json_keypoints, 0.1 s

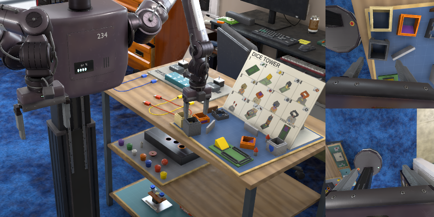R 366 -249 1211, 0 0 -100, 0 -100 0, 110. L 65 478 910, 0 0 -100, 14 99 0, 78. Base. Camera 1440 -571 1861, -74 48 -48, 53 85 2
{"right": {"points": [366.1, -249.4, 1331.0, 365.9, -184.2, 1211.0, 365.9, -314.2, 1210.9]}, "left": {"points": [65.4, 477.3, 1030.4, 72.0, 526.0, 910.5, 58.3, 429.0, 910.3]}, "base": [0.0, 0.0, 0.000]}

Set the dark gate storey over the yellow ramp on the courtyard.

{"right": {"points": [366.1, -248.8, 1331.0, 366.0, -183.6, 1211.0, 366.0, -313.6, 1210.9]}, "left": {"points": [49.8, 473.9, 1023.8, 57.6, 522.5, 903.8, 41.5, 425.8, 903.7]}, "base": [0.1, 0.0, 0.000]}
